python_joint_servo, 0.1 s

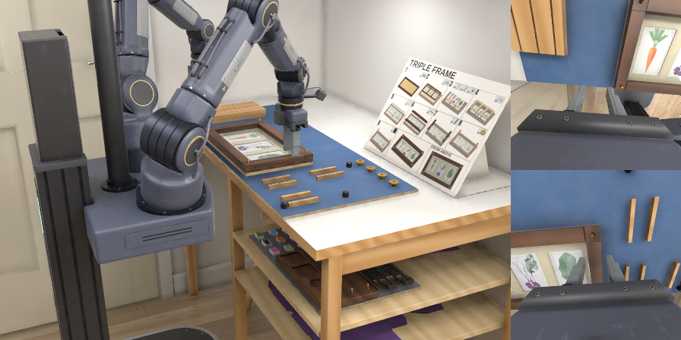R joints -34 51 -2 89 -19 53 45, 455 42 64, 0 0 -100, 1 -100 0, 39. L joints 16 10 -21 106 -15 53 -28, 341 451 121, 0 0 -100, 0 -100 0, 39. Torso joints 474. Camera -257 -1450 653, 35 86 -37, 92 -38 -3
right.servo_j([-0.591, 0.889, -0.041, 1.548, -0.332, 0.920, 0.786])
right.gripper.move(0.039)
left.servo_j([0.281, 0.183, -0.366, 1.847, -0.266, 0.928, -0.492])
left.gripper.move(0.039)
torso.move(0.474)

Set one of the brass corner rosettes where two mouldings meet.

right.servo_j([-0.550, 0.876, -0.034, 1.443, -0.323, 1.025, 0.715])
